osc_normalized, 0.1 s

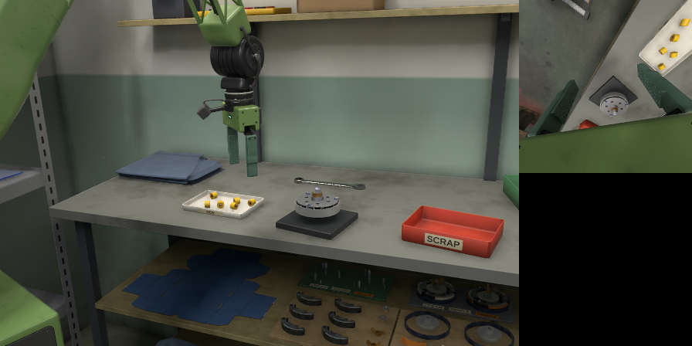R 736 87 179, 0 0 -100, 40 91 0, 104. Base. Camera -60 -734 511, 69 66 -30, 68 -73 -4

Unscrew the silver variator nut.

[0.094, -0.086, -0.048, 0.002, 0.003, -0.106, -1.00, 0.000, 0.000, 0.000]
